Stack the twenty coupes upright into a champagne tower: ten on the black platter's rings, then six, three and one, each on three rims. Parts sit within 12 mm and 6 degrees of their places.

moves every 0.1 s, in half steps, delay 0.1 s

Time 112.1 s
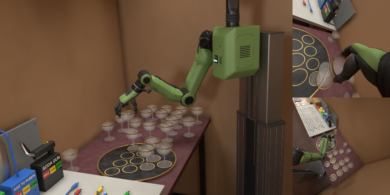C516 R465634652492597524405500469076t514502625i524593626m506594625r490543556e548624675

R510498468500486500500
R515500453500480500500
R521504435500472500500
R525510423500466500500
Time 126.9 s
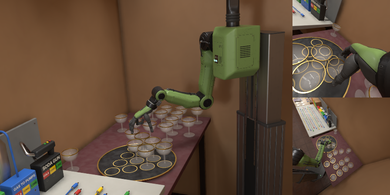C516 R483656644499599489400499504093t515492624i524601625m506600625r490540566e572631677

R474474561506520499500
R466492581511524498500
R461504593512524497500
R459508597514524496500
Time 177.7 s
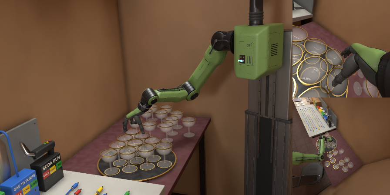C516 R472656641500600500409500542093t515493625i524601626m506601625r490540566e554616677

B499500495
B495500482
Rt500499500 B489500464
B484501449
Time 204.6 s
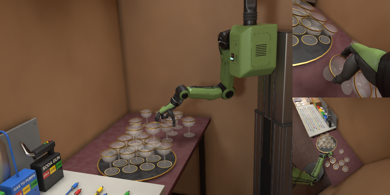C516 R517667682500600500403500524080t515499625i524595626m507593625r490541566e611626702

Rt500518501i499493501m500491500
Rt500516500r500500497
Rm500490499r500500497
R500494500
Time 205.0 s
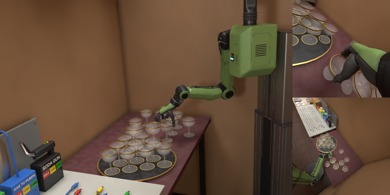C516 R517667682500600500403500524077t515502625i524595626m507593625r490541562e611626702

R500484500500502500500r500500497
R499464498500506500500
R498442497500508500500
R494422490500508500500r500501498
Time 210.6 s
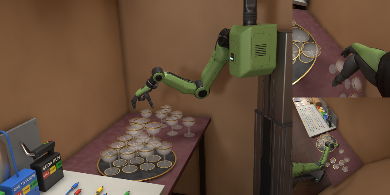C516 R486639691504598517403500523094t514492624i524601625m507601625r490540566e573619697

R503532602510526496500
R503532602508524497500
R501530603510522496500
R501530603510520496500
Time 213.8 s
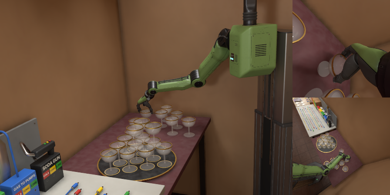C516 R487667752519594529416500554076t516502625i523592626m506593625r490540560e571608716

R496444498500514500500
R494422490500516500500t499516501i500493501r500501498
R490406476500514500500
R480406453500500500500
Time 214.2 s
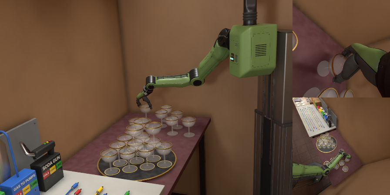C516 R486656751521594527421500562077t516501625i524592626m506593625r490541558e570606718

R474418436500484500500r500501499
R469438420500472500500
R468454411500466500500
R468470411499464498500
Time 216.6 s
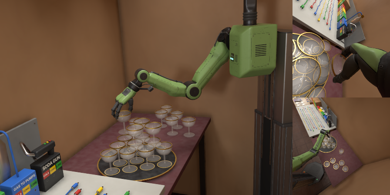C516 R461628631477594526426500432076t515502625i524592626m506593626r490543556e553609653

R503524489
R502514496
R502504499
hold
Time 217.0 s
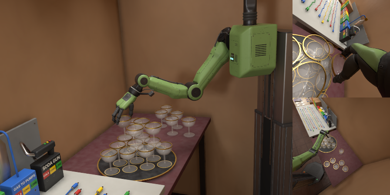C516 R461633627476594525429500430077t515501625i524592626m506593626r490543556e555610651

hold
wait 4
R503506501499502498500
R504514502
R504518502
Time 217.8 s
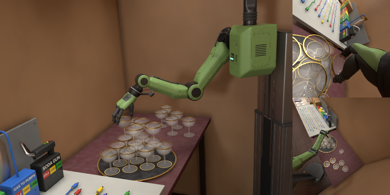C516 R462634627477594524428500431077t515501625i524592626m506593626r490543556e555610651

R501518502
R500516500
R500512500
R502508499
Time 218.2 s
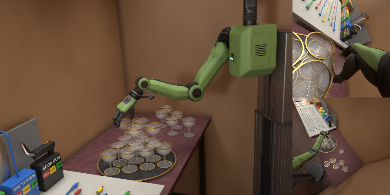C516 R462638627477594524428500431077t515501625i524592626m506593626r490543556e556611652

R502506499t500512500i499494500m500493499
R500504500t500504500i500498500m500498500
Rt500499500i500501500m500501500
Rt500498500i500502500m500502500
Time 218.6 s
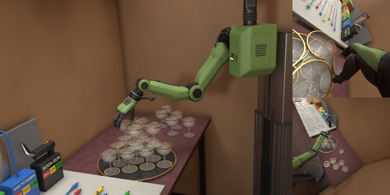C516 R462639627477594524428500431078t515500625i524592626m506594625r490543556e556611652

Rt500497500i500503500m500503500
hold
hold
R500492500i500502500m500502500r500499502
R500482500t500499500i500503500m500502500r500499505
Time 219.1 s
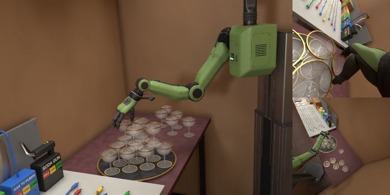C516 R462639627477594524428500431084t515497625i524595626m506597625r490543556e556611652

R500464500r500499505
R499448503499502498500t500496500i500504500m500503500r500499506
R492438517499506498500r500499505
R482436532500510500500r500499504
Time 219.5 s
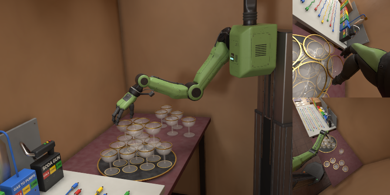C516 R462632627477594524428500431089t515495625i524599626m506599626r490541561e554609652

R471456556499518498500
R464480574498528497500
R462508590495534496500r500500501
R464528598494536499500
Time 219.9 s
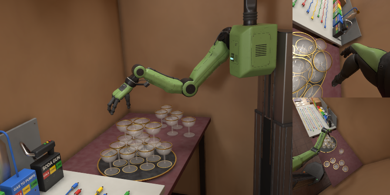C516 R456622638482595526419500442094t515493624i524601626m506601626r490540565e548605657

R474542601494536499500
R484550602494536499500
R494552603494536499500
R502550600494536499500
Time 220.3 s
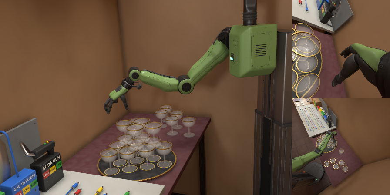C516 R451631659491596526406500466094t515493624i524601626m506601626r490540566e546604669

R512550601494536499500
R520550600494536499500
R530552597494536499500
R538550594494536501500
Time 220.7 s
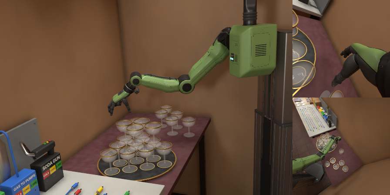C516 R453642681499597523400500492094t515493624i524601626m506601626r490540566e549607681

R547548591494538501500
R551544586496536500500
R551538574496532500500
R545532561498526501500
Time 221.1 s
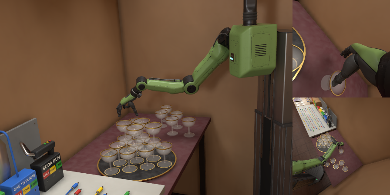C516 R463652700504598518402500520094t515493624i524601626m506601626r490540566e558611693

R534522543500518500500
R520512525500510500500
R509506511
hold
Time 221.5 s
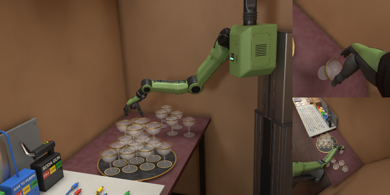C516 R470658710506599516406500534094t515493624i524601626m506601626r490540566e564614699

hold
hold
R501512497500498500500
R501524497500496500500
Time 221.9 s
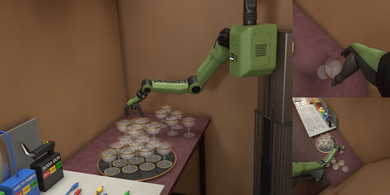C516 R470658710506598516406500534094t515493624i524601626m506601626r490540566e564614699

R501530497500496500500
R500528500500496500500t500503500i500497500m500496500
R502526499t500511500i500489500m500489500
R502520499500498500500t500511500i500489500m500489500
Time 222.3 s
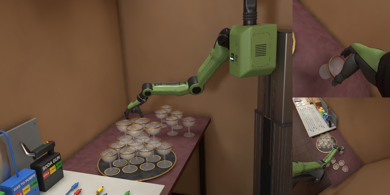C516 R470664710506598517405500531089t515495625i524599626m506599626r490540566e565614698

R499512498500498500500t500510500i500491500m500490500
R500510500t500502501i499503500m501500500
Rt500510502i499500501m500498500r500500497
Rt501517502i499497501m500494500
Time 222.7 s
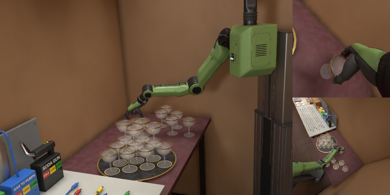C516 R470667710506598516405500531080t515499625i524594626m506593626r490540566e565614698

Ri500494501r500500497
Ri500493500m500491499r500500497
Rt500514500r500500497
R499492498r500500497
R500482500r500500497
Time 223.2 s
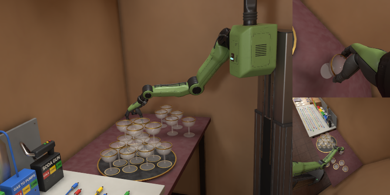C516 R471667710506598516405500531077t516501625i524593626m506593625r490540561e565615698

R500464500500504500500
R500444500500508500500r500501497
R499418498500510500500
R499400498500512500500
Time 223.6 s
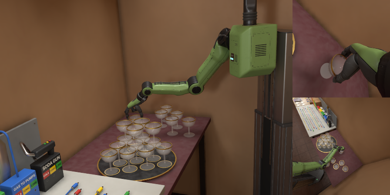C516 R470660710506598516406500533076t516502625i524593626m506593625r490541558e565614699

R496390493500510500500r500501499
R492390484
R485398465500494500500
R479406447500486500500
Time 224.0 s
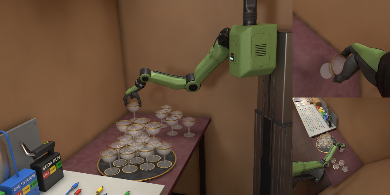C516 R470638708507598516408500539076t516502625i524593626m506593625r490542556e560610700

R473420430500476500500
R470434418500468500500
R468448407500464500500
R469458401500464500500
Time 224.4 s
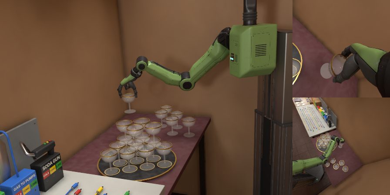C516 R464620694504598517403500524076t515502625i524593626m506593625r490542556e551605692

R471466398500464500500
R474472394500462500500
R477474392500464500500
R480474390500464500500
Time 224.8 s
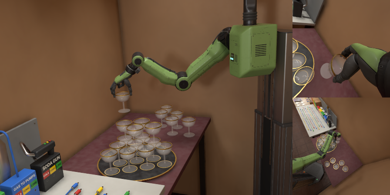C516 R457612673499598518400500496076t515502625i524593626m506593625r490542556e544601678

R483474390500466500500
R486474391500468500500
R490472390498468501500
R495472390498468501500
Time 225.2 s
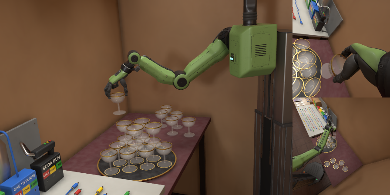C516 R453607650495598517405501470076t515502625i524593626m506593625r490542556e539595663

R498476388500470500500
R501480388500470500500
R505492391500472500500
R506510397500474500500
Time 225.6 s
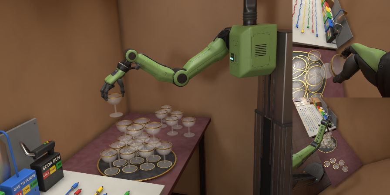C516 R452602626491598515414500449076t515502625i524593626m506593625r490542556e537588650

R508536415498478501500
R507558436498484501500
R505584464
R503596482498496501500
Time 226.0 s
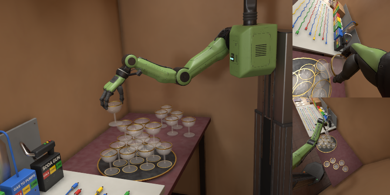C516 R454609608489598514424501436076t515502625i524593626m506593625r490542556e539586641

R503594493
R502578499500500500500
R501554502
R503532501
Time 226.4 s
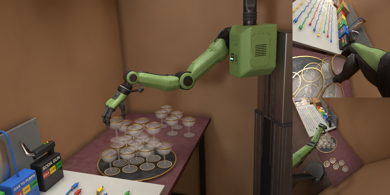C516 R454628605489598513425500434076t515502625i524593626m506593625r490542556e543592641

R500514500
R500504500
hold
hold
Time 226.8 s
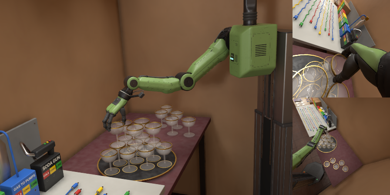C516 R454633605489598513424500434076t515502625i524593626m506593625r490542556e544593642

R502506499
R502514499501498502500
R502518499
R502518499
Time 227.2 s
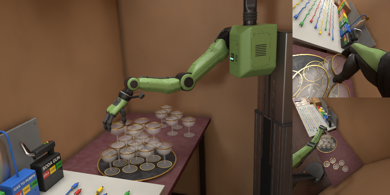C516 R454635605488598514425500434076t515502625i524593626m506593625r490542556e544594642

R500516500
R500512500
R500506500
R501506502t500511501i499496501m500494500r500501500
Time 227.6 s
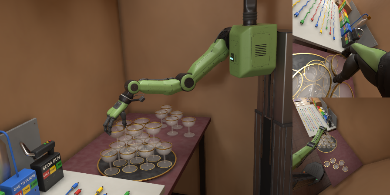C516 R454638605488598514425500434076t515502625i524593626m506593625r490542556e544594642

Rt500504500i500499500m500498500r500501500
R500502500t500499500i500501500m500501500r500499500
Rt500498500i500502500m500502500r500499500
Rt500497500i500503500m500503500
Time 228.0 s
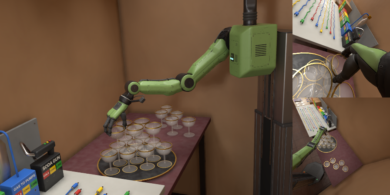C516 R454639605488598514425500434079t515500625i524594626m506594625r490543556e544594642

Rt500497500i500503500m500503500
hold
Rm500503500r500500501
R502494499t500499500i500501500m500502500r500499505
R502486499
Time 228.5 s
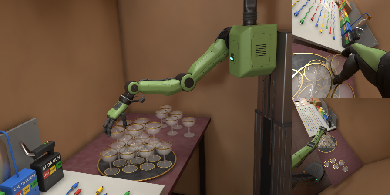C516 R454639605488598514425500434087t515496625i524598626m506599625r490542557e544594642

R500472500t500499500r500499506
R499462503t500497500i500503500m500502500r500499505
R499460513499504498500r500499504
R498468523496510498500r500500503
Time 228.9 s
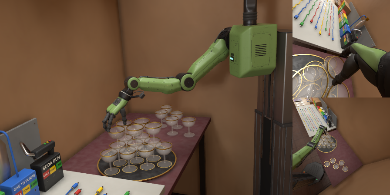C516 R454633605488598514425500434092t515494625i524600626m506600625r490540564e544594642

R496480538495518496500
R496494547494522494500
R497500540495518496500
R497502525497510499500
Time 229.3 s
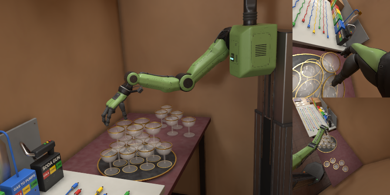C516 R454629614493599511417500444093t515493625i524601626m506601625r490540566e543595645

R497500511500504500500
hold
hold
hold
B500500497
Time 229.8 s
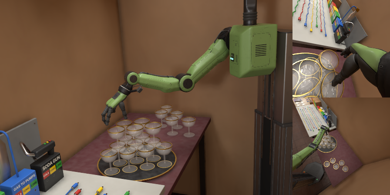C516 R453629616493599511415500447093t515493625i524601626m506601625r490540566e543596647

B499500489
B497500477
R501498502 B496500465
R502498503 B495500454
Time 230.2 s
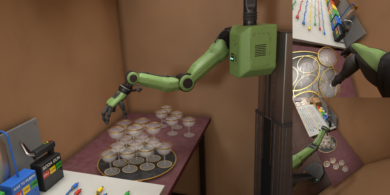C516 R453630622494599511414500450093t515493625i524601626m506601625r490540566e544596650

R502498503 B494500445
R501500502 B493500437
R501500502500502500500 B492500431
B491501426
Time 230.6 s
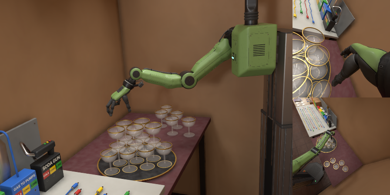C516 R456629651496599512407500464093t515493625i524601626m506601625r490540566e551596665

B491501423
R502498499500500500500 B491501421
B491501423
B492501426
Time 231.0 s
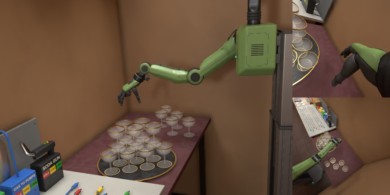C516 R469629692498599512401500487093t515493625i524601626m506601625r490540566e564596683

B492501431
B493501437
B494500445
B495500454
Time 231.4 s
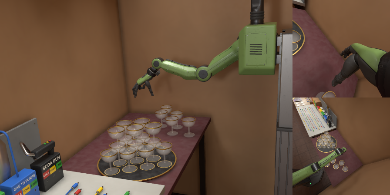C516 R489629726501599512400500508093t515493625i524601626m506601625r490540566e580596697

R497502499 B496500464
B497500475
R499500498 B499500488
R498500497
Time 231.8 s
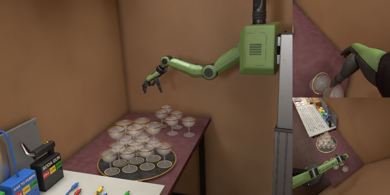C516 R502629742502599512402500519093t515493625i524601626m506601625r490540566e589596704

hold
hold
hold
hold
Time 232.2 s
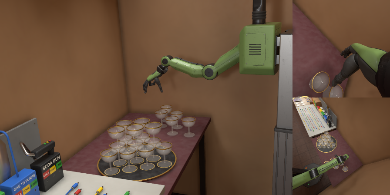C516 R502629743502599512402500520093t515493625i524601626m506601625r490540566e590596704

R504504502
R507510507500504500500
R512520516498510501500
R519528526496514500500
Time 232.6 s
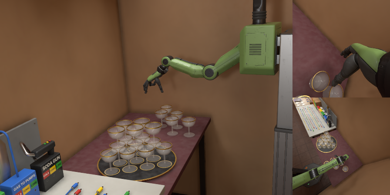C516 R503630743503599512402500521093t515493625i524601626m506601625r490540566e590597704

R528540537494522501500
R535550544490528504500
R541556550490532504500
R539556551490532504500
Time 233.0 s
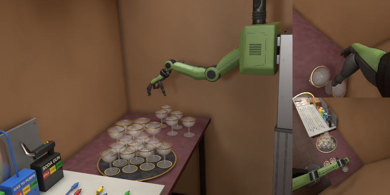C516 R509639750503600507407500536093t515493625i524601626m506601625r490540566e595600707

R539556551492532505500
R541556550492532505500
R538550545494528506500
R532542539494524506500
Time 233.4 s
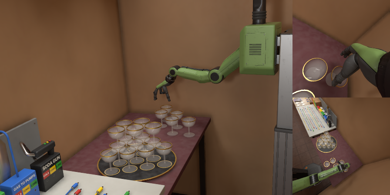C516 R517651761500600499418500557093t515493625i524601626m506601625r490540566e601604711

R523530528497516502500
R513518518498508501500
R507508507
hold
